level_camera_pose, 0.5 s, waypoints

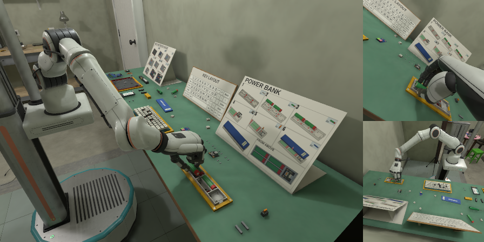R 19 514 568, 23 97 11, 83 -25 51, 13, tips 22 48 176, 34 82 178, 9 82 178, -14 61 80, -31 60 72. Base. Camera 557, -2 50 86, 100 3 0
R505629392523597511583475551013t500500500i500500500m500500500r500500500l500500500 B500500500

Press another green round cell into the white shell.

R504631392523597511583475550000t501513496i499495498m499494497l501500500
